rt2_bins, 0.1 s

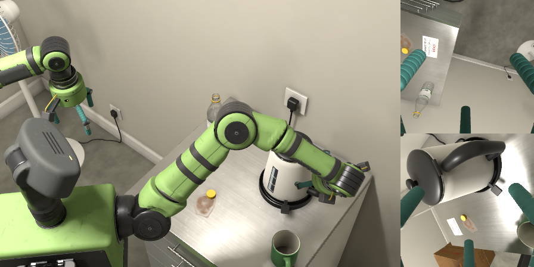R 198 -655 249, 61 4 -79, -55 -70 -46, 102. L 348 -35 397, 0 0 -100, 0 100 0, 102. Camera -537 -324 1340, 65 -2 -76, -8 -100 -4

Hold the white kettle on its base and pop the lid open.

0 128 128 128 128 128 128 0 128 128 128 128 128 128 0
